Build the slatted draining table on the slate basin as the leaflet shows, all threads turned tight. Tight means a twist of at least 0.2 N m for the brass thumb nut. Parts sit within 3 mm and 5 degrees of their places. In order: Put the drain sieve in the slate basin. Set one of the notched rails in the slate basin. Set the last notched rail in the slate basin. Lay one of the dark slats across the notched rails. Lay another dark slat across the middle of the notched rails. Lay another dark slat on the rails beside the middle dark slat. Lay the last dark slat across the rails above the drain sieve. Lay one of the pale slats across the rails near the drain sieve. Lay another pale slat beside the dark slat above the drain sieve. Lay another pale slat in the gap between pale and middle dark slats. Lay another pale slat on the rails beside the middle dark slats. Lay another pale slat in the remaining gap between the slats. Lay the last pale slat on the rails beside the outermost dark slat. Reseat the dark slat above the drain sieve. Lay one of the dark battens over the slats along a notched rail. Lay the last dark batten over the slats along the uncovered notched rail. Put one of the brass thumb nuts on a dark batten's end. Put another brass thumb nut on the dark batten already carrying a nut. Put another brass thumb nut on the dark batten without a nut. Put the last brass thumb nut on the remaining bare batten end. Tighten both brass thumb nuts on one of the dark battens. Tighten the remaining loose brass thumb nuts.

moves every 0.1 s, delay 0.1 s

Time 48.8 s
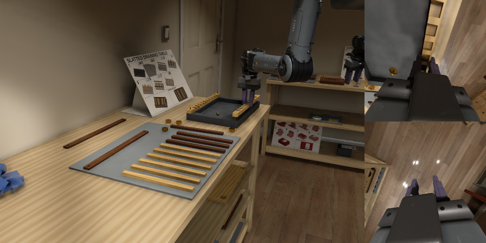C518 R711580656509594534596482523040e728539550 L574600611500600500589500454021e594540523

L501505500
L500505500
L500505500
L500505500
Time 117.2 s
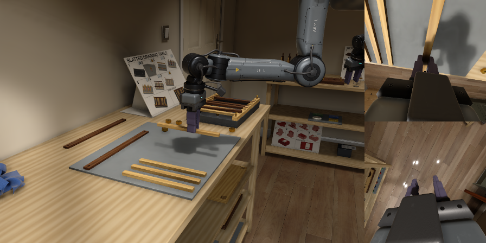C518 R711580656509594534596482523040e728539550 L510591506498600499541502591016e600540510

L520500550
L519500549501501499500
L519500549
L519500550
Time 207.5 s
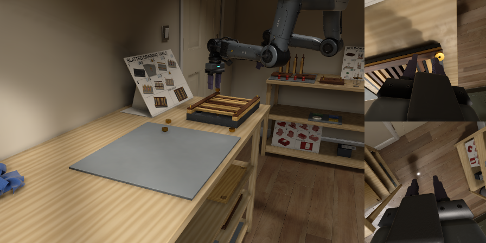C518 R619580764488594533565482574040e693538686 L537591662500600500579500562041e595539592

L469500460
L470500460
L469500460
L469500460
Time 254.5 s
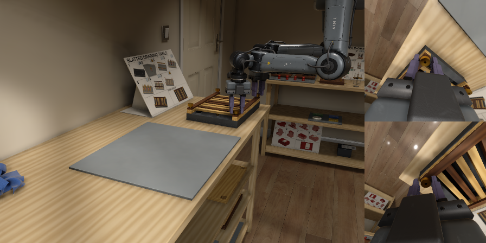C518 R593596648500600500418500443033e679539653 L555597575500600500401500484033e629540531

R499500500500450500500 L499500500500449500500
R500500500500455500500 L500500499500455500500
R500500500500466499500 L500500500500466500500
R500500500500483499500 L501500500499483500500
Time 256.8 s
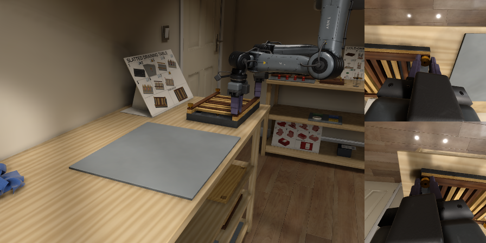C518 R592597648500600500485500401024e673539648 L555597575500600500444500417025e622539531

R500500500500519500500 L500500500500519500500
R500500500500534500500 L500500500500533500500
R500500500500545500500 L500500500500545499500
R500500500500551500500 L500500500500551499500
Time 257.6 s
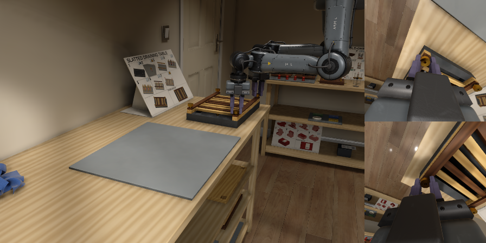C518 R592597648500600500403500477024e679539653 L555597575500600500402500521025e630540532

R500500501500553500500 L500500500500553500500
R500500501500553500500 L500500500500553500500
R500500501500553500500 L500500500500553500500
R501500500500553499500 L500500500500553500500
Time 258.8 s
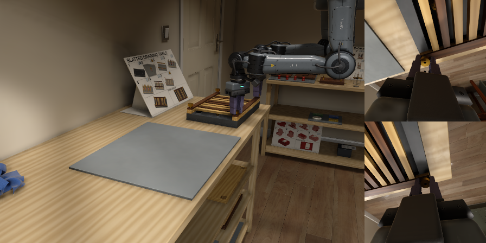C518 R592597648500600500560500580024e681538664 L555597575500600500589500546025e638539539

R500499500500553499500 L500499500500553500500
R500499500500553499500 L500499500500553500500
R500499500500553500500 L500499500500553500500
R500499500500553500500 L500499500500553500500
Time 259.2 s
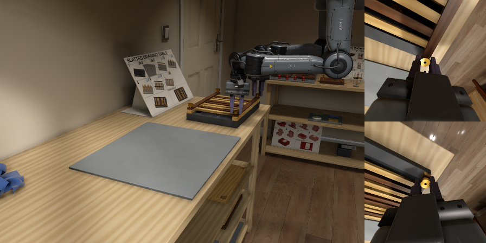C518 R592597648500600500599500510024e678539667 L555597575500600500594500466025e637540543

R500499500500553500500 L500499500500553500500
R500499500500551500500 L500499500500551500500
R500499500500545500500 L500499500500545500500
R500499500500534500500 L500499500500534500500
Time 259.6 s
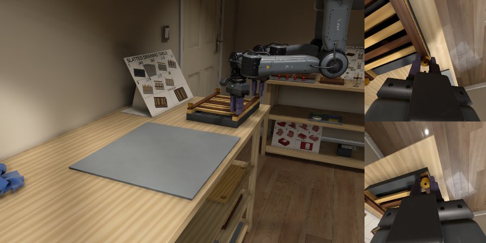C518 R592597648500600500577500437024e673539669 L555597575500600500543500410025e634540547

R500499500500517500500 L500499500500517500500
L500499500500505500500
hold
hold
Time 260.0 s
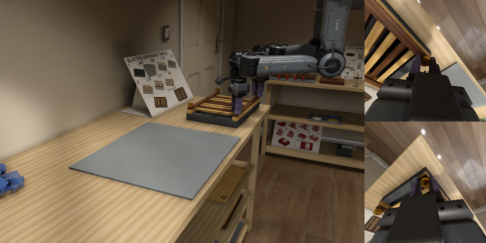C518 R592597648500600500561500421024e671539670 L555597575500600500520500402025e633540549

hold
hold
L500498500
hold
hold
R500499500500500500510 L500498500500500500510
R500499500500500500509 L500498500500500500508
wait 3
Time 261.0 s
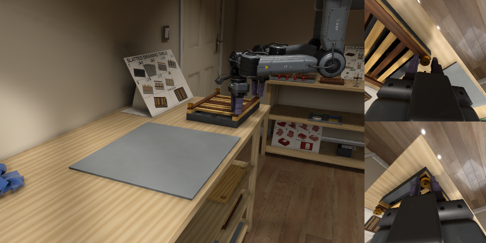C518 R592597648500600500561500421034e671539670 L555596575500600500520500402033e633540549

hold
R500500500500495500500 L500500500500494500500
R500500500500481500500 L500500500500480500500
R500500500500466500500 L500500500500466500500
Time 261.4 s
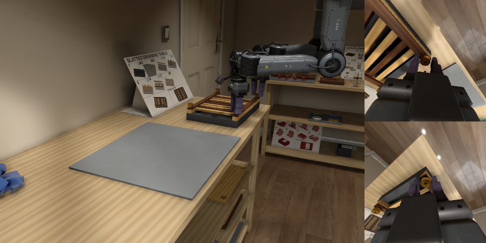C518 R592597648500600500567500426034e671539671 L555596575500600500528500404033e633540550

R500500499500455500500 L501500499500456500500
R500500500500450500500 L500500500500450500500
R500500500500448500500 L500501500500447500500
R500500500500447500500 L500500500500447500500
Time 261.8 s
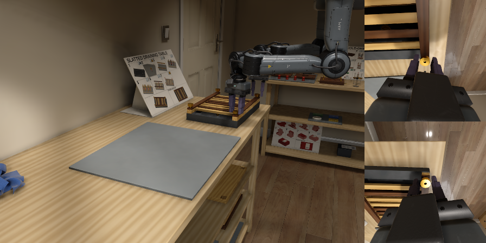C518 R592597648500600500599500486033e675539669 L555597575500600500583500444033e635540546

R500500500500446500500 L500500500500447500500
R500500500499447500500 L500500500500447500500
R500500500499447500500 L500500500500447500500
R500500500500447500500 L500500500500447501500
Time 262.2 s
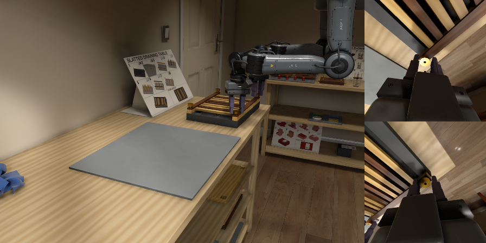C518 R592597648500600500578500563033e679539665 L555597575500600500597500523033e637539541

R500500500500447500500 L500500500500447501500
R500500500500447500500 L500500500500447500500
R500500500500447500500 L500500500500447500500
R500500500499447500500 L500500500500447500500
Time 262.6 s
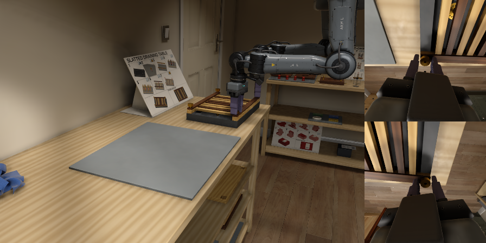C518 R592597648500600500507500600033e681538663 L555597575500600500550500587033e638539537

R500500500499447500500 L500500500500447500500
R500500500500448501500 L500500500500447500500
R500500500500448501500 L500500500500447500500
R500500500500447500500 L500500500500447500500
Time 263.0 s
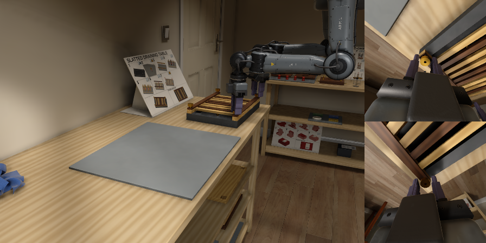C518 R592597648500600500432500574033e682538659 L555597574500600500470500595033e636539534

R500500500500447500500 L499500500500448500500
R500500500500447500500 L499499500500448500500
R500500500500447500500 L500500500500447500500
R500500500500447500500 L500500500500447500500
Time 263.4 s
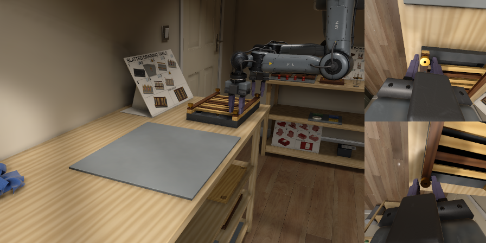C518 R592597648500600500400500501033e681539655 L555597575500600500410500544033e632539532

R500500500500447500500 L500500500500447500500
R500500500500447500500 L500500500500447500500
R500500500500447500500 L500500500500447500500e489500497
R500500500500450500500e492500492 L500500500499450500500
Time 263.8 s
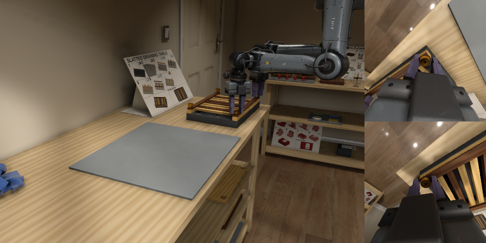C518 R593597648500600500431500427033e677539651 L555597575500600500407500464033e628540532

R500500500500455500500 L500500500499455500500
R500500500500466500500 L500500500500465500500
R500500500500483500500 L500500500500483500500
L500500500500496500500
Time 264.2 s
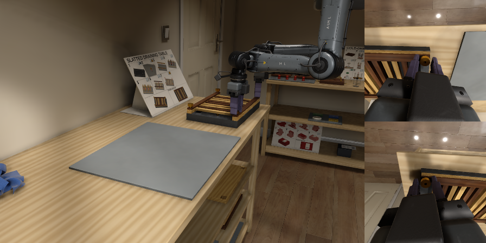C518 R592597648500600500484500401033e674539648 L555597575500600500443500418033e623539531

hold
hold
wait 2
L500501500
hold
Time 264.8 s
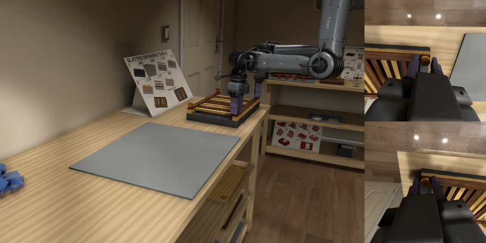C518 R592597648500600500485500401033e674539648 L555597575500600500444500417033e622539531

hold
hold
R500500500500500500467 L500500500500500500467
hold
hold
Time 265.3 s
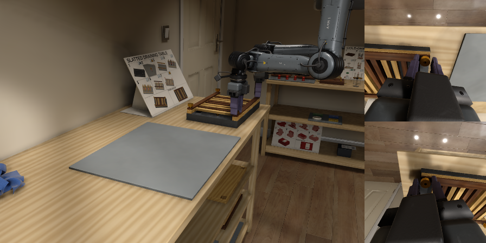C518 R592597648500600500485500401033e674539648 L555597575500600500444500417033e623540531

hold
hold
hold
R500500500500505500500 L500500500500505500500
R500500500500519499500 L500500500500519500500
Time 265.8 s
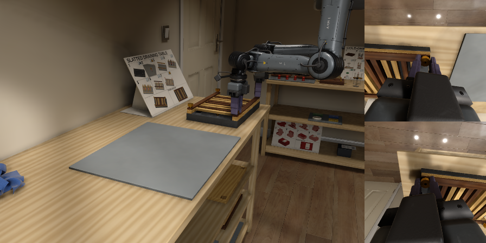C518 R592597648500600500485500401025e673539648 L555597575500600500444500417025e623540531

R500500500500534499500 L500500500500534500500
R500500500500545500500 L500500500500545500500
R500500500500551500500 L500500500500551500500
R500500501500553500500 L500500500500553500500
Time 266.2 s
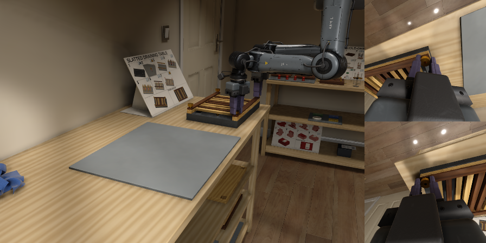C518 R592597648500600499442500419024e676539650 L555597575500600500413500451025e626540531

R500500501500552500500 L500500500500553500500
R500500501501553500500 L500500500500553500500
R500500501501553499500 L500500500500553500500
R500500501500553499500 L500500500500553500500
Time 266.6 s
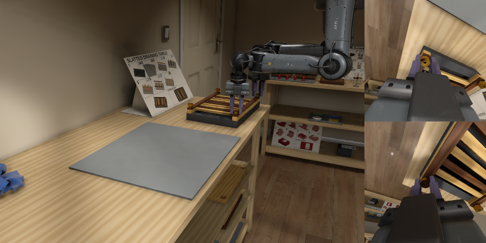C518 R592597648500600500401500486024e680539654 L555597575500600500405500530025e632540533

R500500501500553500500 L500500500499553500500
R501500501500553500500 L500500500499554500500
R501500501500553500500 L500500500500553500500
R501500501500553499500 L500500500500553500500
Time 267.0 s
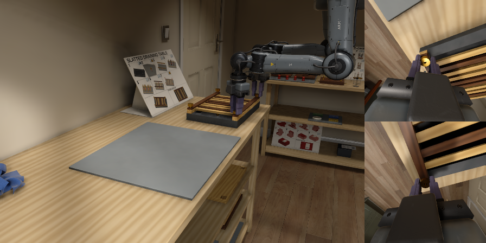C518 R592597648500600500422500563024e682538658 L555597575500600500458500591025e635539534

R501500501500553499500 L500500500500553500500
R501500500500553499500 L500500500499553500500
R501500500500553499500 L500500500499553500500
R501499500500553500500 L500499500499553500500
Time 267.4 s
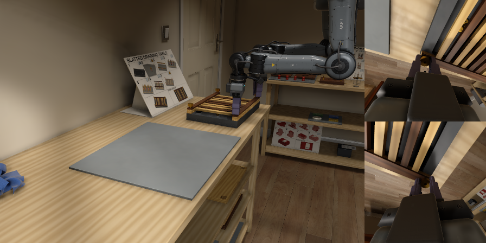C518 R592597648500600500493500600024e682538661 L555597575500600500537500593025e637539536

R501499500500553500500 L500499500499553500500
R501499500500553499500 L500499500500553500500
R501499500500553499500 L500499500500553500500
R501499500500553499500 L500499500500553500500
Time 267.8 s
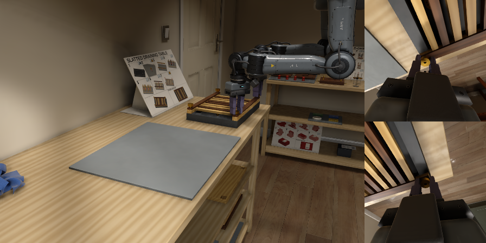C518 R592597648500600500568500573024e680539664 L555597575500600500593500537025e638539540

R501499500500553500500 L500499500499553500500
R500499499500553500500 L500499500499553500500
R500499499500553499500 L500499500500553500500
R500499499500553499500 L500499500500553500500
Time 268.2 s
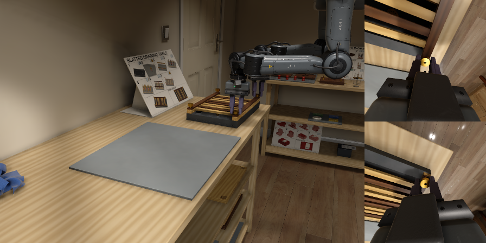C518 R592597648500600500600500500024e677539667 L555597575500600500590500457025e636540543

R500499499500551500500 L500499500500551500500
R500499499500545500500 L500499500500545500500
R500499500500534500500 L500499500500534500500
R500499500500517500500 L500499500500517500500
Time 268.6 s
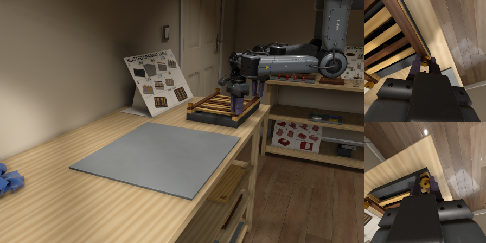C518 R593597648500600500572500431024e672539670 L555597575500600500535500406025e633540548

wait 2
R500499500500500500500 L500499500500500500500
hold
R500499500500500500510 L500499500500500500510
R500499500500500500509 L500499500500500500508
hold
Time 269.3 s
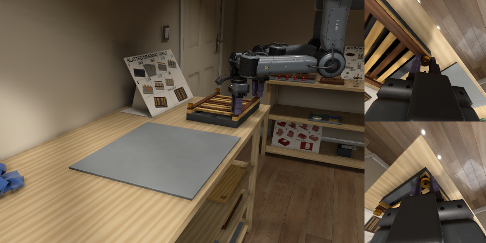C518 R593597648500600500561500421024e671539671 L555597575500600500520500402025e632540549

hold
hold
hold
R500500500500494500500 L501500500500494500500
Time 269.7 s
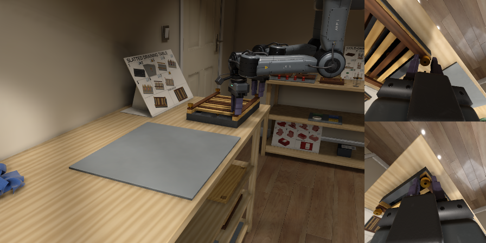C518 R592597648500600500561500421033e670539671 L555597575500600500520500402033e632540549

R500500500500480500500 L500500500500480500500
R500500500500467500500 L500500500500467500500
R500500500500456500500 L500500500500456500500
R500500500499449500500 L500500500500449500500
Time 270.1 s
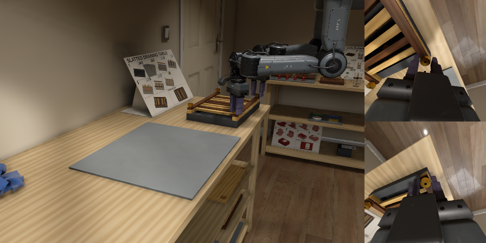C518 R592597648500600500581500441033e672539670 L555597575500600500547500412033e634540547

R500500499499447500500 L500500499500447500500
R500500499500447500500 L501500499500447500500
R500500500500447501500 L500500500500447500500
R500500501500447501500 L500500501500447500500
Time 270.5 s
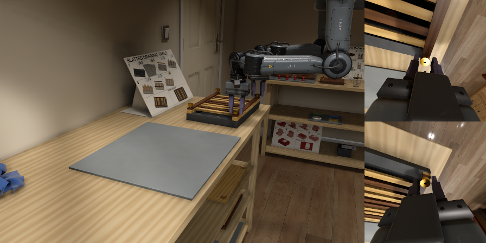C518 R592597648501600500599499517033e677539667 L555597574500600500596500472033e636540543

R500500500500447500500 L500500500500447500500
R500500500500447500500 L500500500500447501500
R500500500500447500500 L500500500500447501500
R501500500500447500500 L500500499500447500500
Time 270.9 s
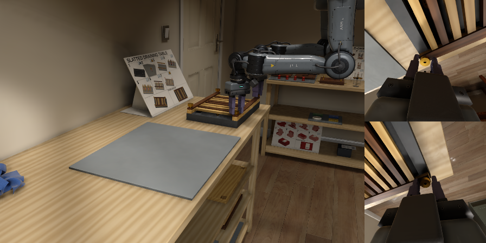C518 R592597648500600500555500584033e681538664 L555597575500600500586500551033e638539539

R500500500499447500500 L500500500500447500500
R499500500499447500500 L500500501500447500500
R500500500500447500500 L500500500500447500500
R500500500500448500500 L500500500500448500500
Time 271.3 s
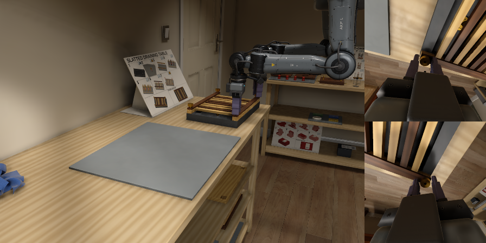C518 R592597648500600499476501597033e682538660 L555597575500600500521500598033e637539536

R500500500500447500500 L500500500500448500500
R500500500500447500500 L499500499500447500500
R500500500500447500500 L500500500500447500500
R500500500500447500500 L500500500500447500500
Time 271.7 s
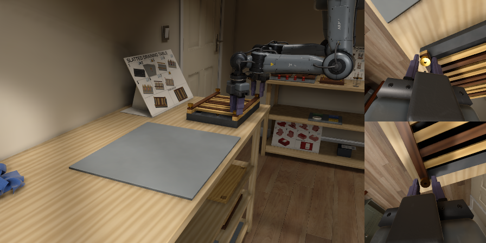C518 R592597648500600500413500549033e681539657 L555597574500600500443500582033e635539534

R500500500500448500500 L500500500500447500500
R500500500500447500500 L500500500500447500500
R500500500500447500500 L500500500499447500500
R500500500499447500500 L500500500499447500500
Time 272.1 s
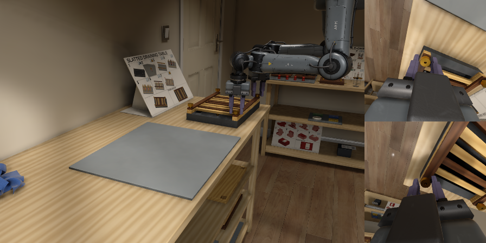C518 R592597648500600500405500470033e679539654 L555597574500600500401500515033e631540532

R500500500499447500500 L499500500500447500500
R500500500500450500500 L500500500500450500500
R500500500500455500500 L500500500500455500500
R500500500500466500500 L500500500500466500500
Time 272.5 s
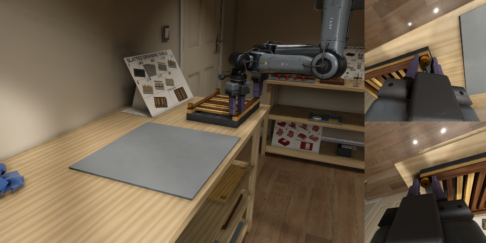C518 R592597648500600500455500411033e675539649 L555597575500600500421500439033e625540531

R500500499500483500500 L500500501500483500500
L500500500
hold
hold
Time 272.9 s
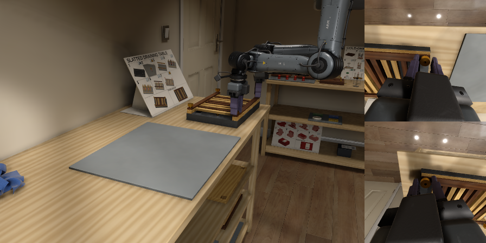C518 R593597648500600500485500401033e673539648 L555597575500600500444500417033e622540531

R500500500500500500467 L500500500500500500467
hold
hold
hold
hold
